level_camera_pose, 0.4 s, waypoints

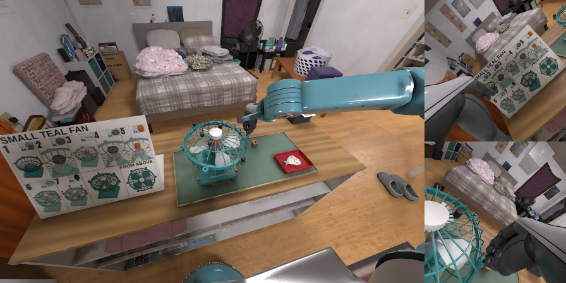R 132 340 392, 0 100 9, -3 -9 100, 5, tips 15 37 124, 24 56 125, 6 58 125. L -467 232 26, 0 100 0, 25 0 -97, 96, tips 15 12 123, 21 -106 124, 4 -106 125. Base. Head -14 46. Camera 549, 0 72 70, 100 0 0
R533585348500600509497491600005t500500500i500500500m500500500 L383558256500600500525500403096t500500500i500500500m500500500 B500500500 E500500

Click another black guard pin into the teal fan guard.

R533587348500600509497491600000t502515495i498492497m500493497
